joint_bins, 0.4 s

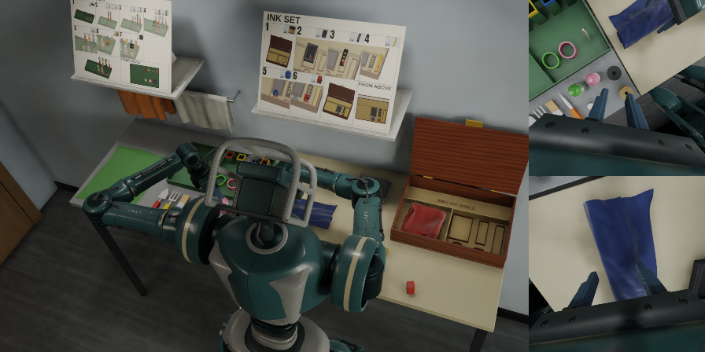R joints 76 -11 -97 66 79 -80 -11, 417 134 48, -1 0 -100, 100 -1 -1, 68. L joints 90 98 -90 132 96 -76 -12, 316 347 181, 14 -21 -97, -70 -71 5, 31. Torso joints 429. Base. Camera -568 -419 1512, 56 36 -75, 39 -91 -15

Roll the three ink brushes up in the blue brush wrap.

118 125 123 118 122 136 123 157 128 128 128 128 128 128 128 71 128 128 128 128
